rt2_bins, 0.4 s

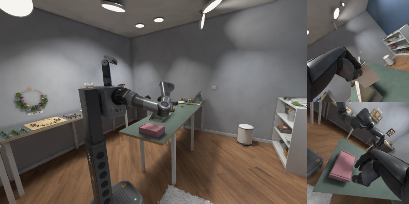R 504 -168 343, 1 -1 -100, 1 100 -1, 25, tips 16 26 124, 25 67 124, 6 68 125, -14 68 121. L 590 116 339, 67 -3 -74, -74 6 -67, 0, tips 17 -38 123, 24 -50 125, 6 -51 122, -12 -45 120. Base. Camera -373 -1051 649, 64 74 -20, 75 -66 -4

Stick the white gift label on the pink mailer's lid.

0 145 132 89 124 128 145 187 128 128 128 128 128 128 128 128 128 128 128 128 94 85 88 128 112 151 255 128 128 128 128 128 128 128 128 128 128 128 128 128 128 128
